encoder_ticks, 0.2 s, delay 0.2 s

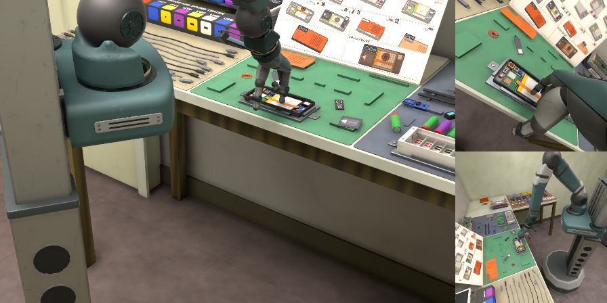R joints -28 38 130 -16 0, 431 213 37, -14 -7 -99, 88 46 -15, 49, tips 15 2 124, 15 89 125, 6 43 74. Torso joints 694. Base. Camera -99 -1131 767, 26 82 -51, 95 -30 0
1731,2484,3525,1865,2052,49,15,2,124,15,89,125,6,43,74,694,0,0,2048

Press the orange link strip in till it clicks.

1711,2455,3507,1933,2047,38,16,13,113,15,85,117,6,43,74,694,0,0,2048
